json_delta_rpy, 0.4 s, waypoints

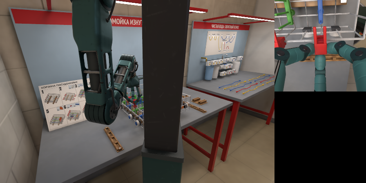R 67 -282 198, -3 -5 -100, -20 98 -4, 12, tips 0 -17 152, 16 9 152, -6 3 147. Base. Camera -130 386 505, 23 -91 -34, -97 -23 -4

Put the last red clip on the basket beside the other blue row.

{"arm": {"position": {"x": -0.3, "y": 0.3, "z": -7.4}, "grip": 0.00, "thumb": {"thumb_x": 1.0, "thumb_y": 10.2, "thumb_z": -4.9}, "index": {"index_x": -13.0, "index_y": -12.0, "index_z": -8.0}, "middle": {"middle_x": 2.3, "middle_y": -0.2, "middle_z": -1.1}}, "base": {"forward": 0.1, "left": 0.0, "turn_left": 0.0}}
